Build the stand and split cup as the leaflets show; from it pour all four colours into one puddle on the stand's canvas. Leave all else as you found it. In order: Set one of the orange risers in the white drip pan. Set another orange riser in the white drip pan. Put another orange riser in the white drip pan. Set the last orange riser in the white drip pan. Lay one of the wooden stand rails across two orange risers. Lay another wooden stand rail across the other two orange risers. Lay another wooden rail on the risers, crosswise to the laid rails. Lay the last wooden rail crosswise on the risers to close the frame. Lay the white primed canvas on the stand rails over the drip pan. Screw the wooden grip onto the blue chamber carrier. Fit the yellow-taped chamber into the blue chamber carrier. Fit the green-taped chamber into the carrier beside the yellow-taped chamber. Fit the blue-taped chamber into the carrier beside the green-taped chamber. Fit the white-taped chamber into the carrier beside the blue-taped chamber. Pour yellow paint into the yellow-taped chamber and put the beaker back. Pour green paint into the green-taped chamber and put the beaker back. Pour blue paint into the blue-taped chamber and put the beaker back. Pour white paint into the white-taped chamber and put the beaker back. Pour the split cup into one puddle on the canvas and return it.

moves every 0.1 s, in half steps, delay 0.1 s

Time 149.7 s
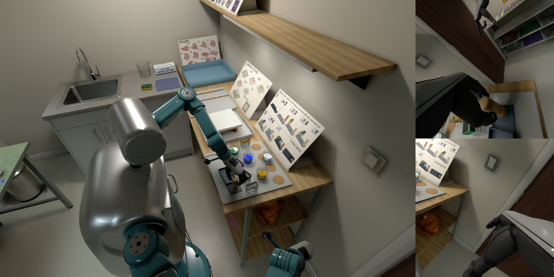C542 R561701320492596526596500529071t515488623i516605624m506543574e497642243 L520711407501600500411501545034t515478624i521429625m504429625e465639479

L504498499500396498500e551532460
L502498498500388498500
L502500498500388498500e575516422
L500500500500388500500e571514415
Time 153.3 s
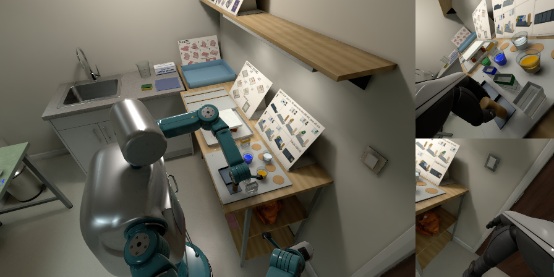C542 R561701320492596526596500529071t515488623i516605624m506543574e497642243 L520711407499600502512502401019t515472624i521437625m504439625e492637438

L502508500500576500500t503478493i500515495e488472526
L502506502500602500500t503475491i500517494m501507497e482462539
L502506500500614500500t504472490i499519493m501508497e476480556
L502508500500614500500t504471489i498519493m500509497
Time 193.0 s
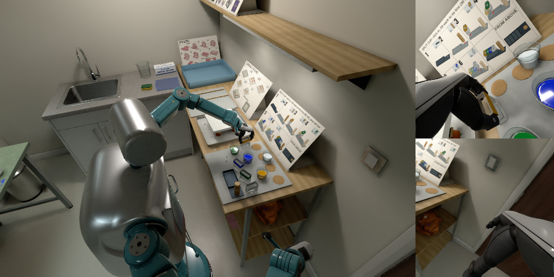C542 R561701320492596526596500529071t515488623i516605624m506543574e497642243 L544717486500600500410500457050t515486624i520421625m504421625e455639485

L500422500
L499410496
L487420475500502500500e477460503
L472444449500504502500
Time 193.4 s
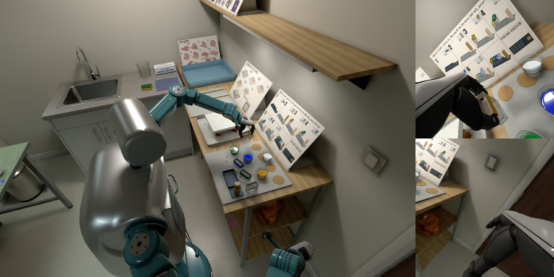C542 R561701320492596526596500529071t515488623i516605624m506543574e497642243 L543701485500600500410501457050t515486624i520421625m504421625e451632487

L458470424500508502500
L450490406500510500500
L443500398500510500500
L444500397500512500500
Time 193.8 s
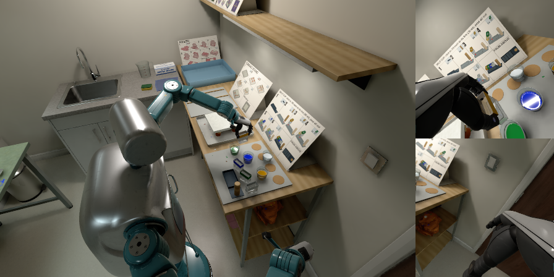C542 R561701320492596526596500529071t515488623i516605624m506543574e497642243 L534695468500600501407501463050t515486624i520421625m504421625e446629488

L444500397498512502500e501488496
L446500397498512502500
L446500397500510502500
L447504401500510502500
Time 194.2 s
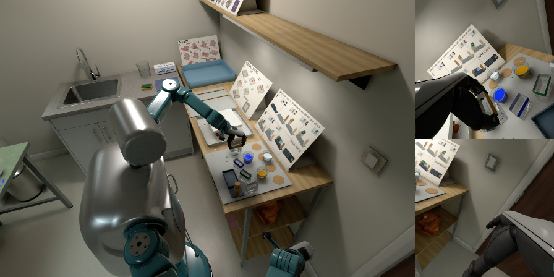C542 R561701320492596526596500529071t515488623i516605624m506543574e497642243 L523695447501600500405501470050t515486624i520421625m504421625e447627487

L457516420500508500500
L469532443500506500500
L484554470e528516492
L494566491498502502500
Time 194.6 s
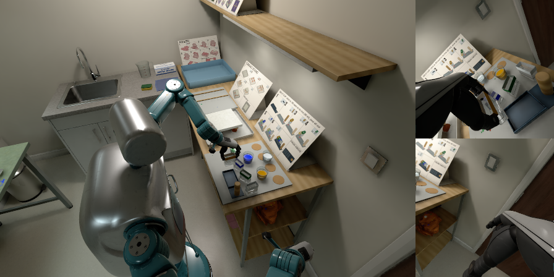C542 R561701320492596526596500529071t515488623i516605624m506543574e497642243 L514699432501600501403501475050t515486624i520421625m504421625e453629485

L500558500
L500540502
L500520500
hold
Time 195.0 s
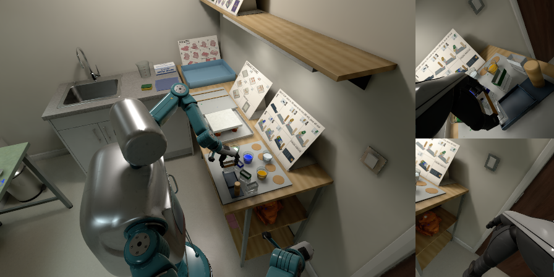C542 R561701320492596526596500529071t515488623i516605624m506543574e497642243 L514710431500600500403500476050t515486624i520421625m504421625e456634484

hold
Lt501466491
hold
Lt503466491i500519496
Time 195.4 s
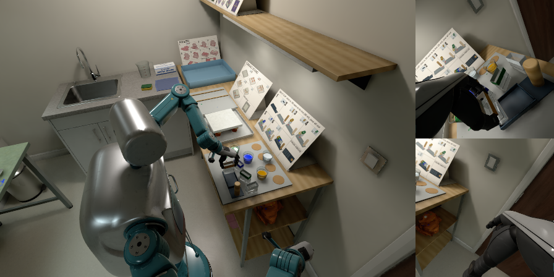C542 R561701320492596526596500529071t515488623i516605624m506543574e497642243 L514710431500600500403500476050t514486624i520421625m504421625e456634484

hold
Lt504466491
hold
Lt502466491
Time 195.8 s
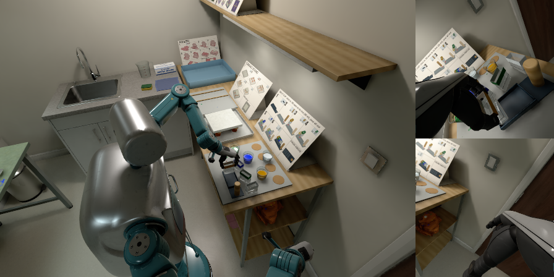C542 R561701320492596526596500529071t515488623i516605624m506543574e497642243 L514710431500600500403500476049t516486624i521421625m504421625e456634484

Lt501466491
hold
hold
hold
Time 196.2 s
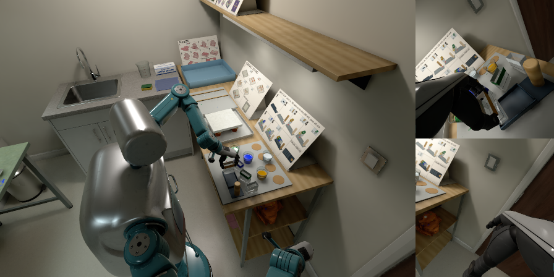C542 R561701320492596526596500529071t515488623i516605624m506543574e497642243 L514710431500600500403500475049t515486624i521421625m504421625e456634484

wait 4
L502504500504502501500
L504510501506506501500
L502516500
L500518500
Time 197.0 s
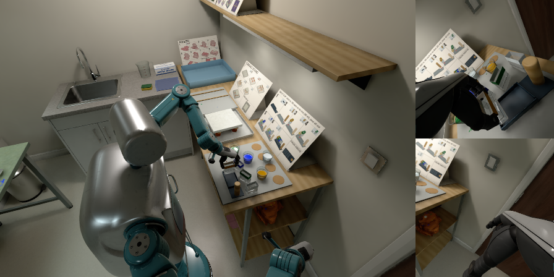C542 R561701320492596526596500529071t515488623i516605624m506543574e497642243 L515712432500600502402500478049t515486624i521421625m504421625e457635484

L497518504
L499514506
L499510504
hold
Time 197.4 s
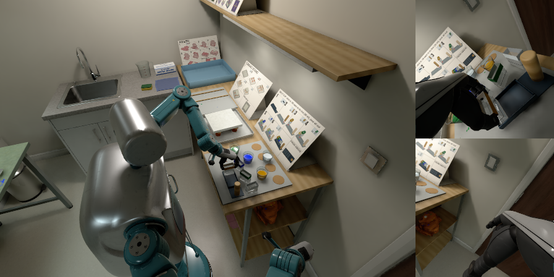C542 R561701320492596526596500529071t515488623i516605624m506543574e497642243 L514715432500600502402500478049t515486624i521421625m504421625e457636484

hold
hold
L500508500
L500516500
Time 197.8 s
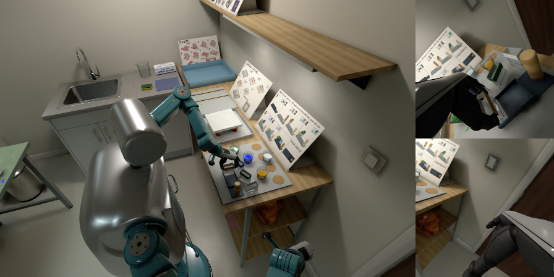C542 R561701320492596526596500529071t515488623i516605624m506543574e497642243 L514716432500600502402500478049t515486624i521421625m504421625e457637484

L500522500
L500528502
L497534504e502528500
L497538504e500536502
